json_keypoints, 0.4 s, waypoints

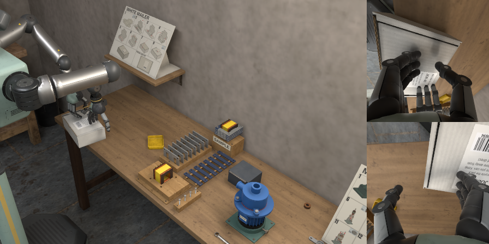R 477 -93 898, 0 -7 -100, 1 100 -7, 115, tips 0 -65 145, 23 65 146, 0 68 145, -23 72 145. L 471 79 899, 16 -10 -98, 99 1 16, 30, tips 0 24 145, 23 -23 147, 0 -24 146, -23 -24 147. Base. Camera -493 -1600 2160, 60 55 -58, 69 -73 2
{"right": {"points": [477.4, -84.5, 1017.3, 476.9, -160.9, 902.6, 477.9, -25.9, 892.6], "thumb": [0.0, -64.6, 144.8], "index": [23.0, 65.5, 145.7], "middle": [0.0, 68.4, 145.1], "ring": [-23.0, 71.6, 145.0]}, "left": {"points": [451.6, 91.3, 1016.9, 496.2, 79.1, 903.4, 446.4, 78.4, 895.1], "thumb": [0.0, 24.5, 145.0], "index": [23.0, -22.7, 146.7], "middle": [0.0, -23.7, 146.3], "ring": [-23.0, -23.5, 146.8]}, "base": [0.0, 0.0, 0.000]}

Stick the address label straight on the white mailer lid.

{"right": {"points": [478.6, -97.4, 1015.1, 479.0, -168.9, 901.4, 477.8, -49.1, 889.8], "thumb": [0.0, -65.2, 144.2], "index": [23.0, 62.4, 146.2], "middle": [0.0, 57.7, 147.7], "ring": [-23.0, 60.8, 146.5]}, "left": {"points": [452.3, 91.3, 1013.7, 497.9, 78.4, 900.5, 447.2, 77.7, 891.9], "thumb": [0.0, 25.0, 144.9], "index": [23.0, -24.1, 147.6], "middle": [0.0, -23.9, 146.4], "ring": [-23.0, -23.4, 146.9]}, "base": [0.0, 0.4, 0.000]}
